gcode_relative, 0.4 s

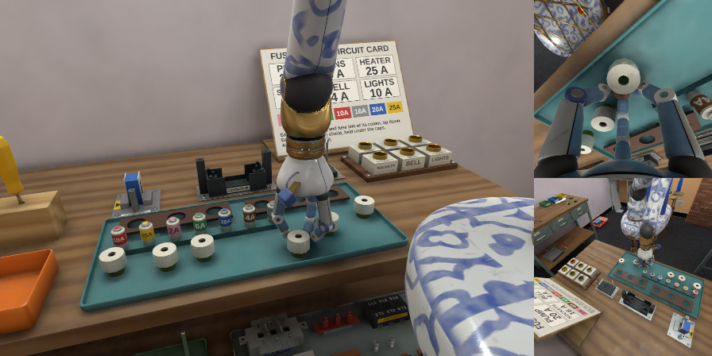R 372 209 20, -2 1 -100, 92 40 -1, 18, tips 0 -18 146, 14 8 147, -15 9 146. Base. Camera -110 384 371, 88 -21 -43, -24 -97 -4

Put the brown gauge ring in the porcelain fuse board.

G91 G1 X2.0 Y-1.1 Z0.3 A0.0 B0.0 C0.0 S3.5
